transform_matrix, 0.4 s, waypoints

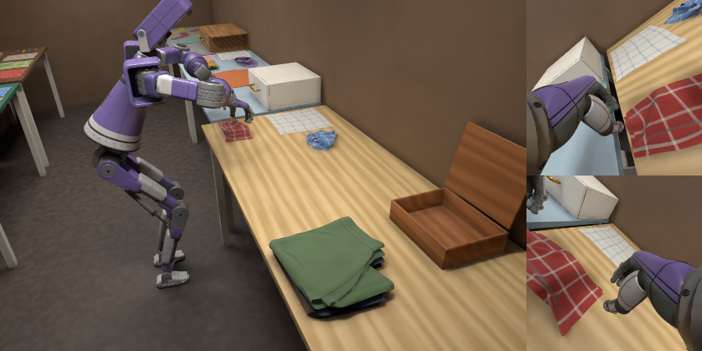R 457 -115 98, 8 3 -100, 96 27 9, 39, tips 15 20 124, 21 74 125, 4 74 125, -13 75 122. L 455 153 86, 3 1 -100, -99 -11 -3, 26, tips 15 -26 125, 21 -67 125, 4 -68 125, -13 -68 122. Base. Camera 44 -1892 820, 24 84 -49, 95 -30 -5
right matrix: -0.272 0.959 0.085 0.457 0.962 0.271 0.026 -0.115 0.002 0.088 -0.996 0.098; gripper: 0.039; thumb: 0.015 0.020 0.124; index: 0.021 0.074 0.125; middle: 0.004 0.074 0.125; ring: -0.013 0.075 0.122
left matrix: 0.115 -0.993 0.032 0.455 -0.993 -0.115 0.005 0.153 -0.002 -0.032 -0.999 0.086; gripper: 0.026; thumb: 0.015 -0.026 0.125; index: 0.021 -0.067 0.125; middle: 0.004 -0.068 0.125; ring: -0.013 -0.068 0.122
base: 0.000 0.000 0.000

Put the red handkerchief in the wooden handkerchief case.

right matrix: -0.577 0.815 0.049 0.430 0.817 0.577 0.022 -0.092 -0.010 0.053 -0.999 0.095; gripper: 0.038; thumb: 0.015 0.020 0.125; index: 0.021 0.073 0.125; middle: 0.004 0.073 0.125; ring: -0.013 0.074 0.122
left matrix: -0.336 -0.941 0.021 0.479 -0.942 0.336 -0.007 0.138 0.000 -0.022 -1.000 0.086; gripper: 0.038; thumb: 0.015 -0.020 0.125; index: 0.021 -0.073 0.125; middle: 0.004 -0.074 0.125; ring: -0.013 -0.074 0.122
